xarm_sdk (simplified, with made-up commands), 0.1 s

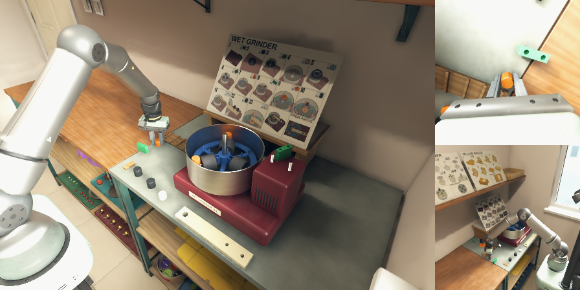R 576 190 853, 0 0 -100, -50 87 0, 26. Base. Camera 64 -556 1494, 62 50 -60, 63 -78 0
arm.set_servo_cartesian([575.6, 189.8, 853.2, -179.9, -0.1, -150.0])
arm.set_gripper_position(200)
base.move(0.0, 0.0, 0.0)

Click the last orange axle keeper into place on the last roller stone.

arm.set_servo_cartesian([575.6, 189.9, 857.8, -179.9, -0.1, -149.7])
arm.set_gripper_position(8)
base.move(0.0, -0.2, 0.0)
